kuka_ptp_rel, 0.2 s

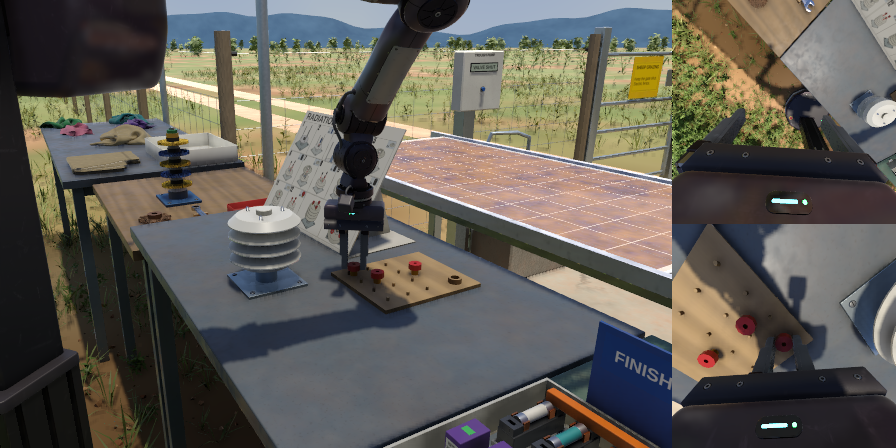R joints 79 50 -124 91 -47 -8 -62, 423 -293 35, 0 0 -100, -22 98 0, 25. L joints -25 136 32 105 -75 38 133, 462 317 444, 0 0 -100, 0 -100 0, 110. Torso joints 913. Base. Camera -511 -593 440, 89 32 -32, 34 -94 0

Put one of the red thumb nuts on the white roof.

R: PTP_REL {A1 -0.29, A2 0.11, A3 0.52, A4 -0.08, A5 -0.29, A6 -0.09, A7 -0.20}
R: GRIP(0.0)
L: PTP_REL {A1 -0.07, A2 0.10, A3 0.01, A4 -0.14, A5 0.00, A6 0.07, A7 -0.06}
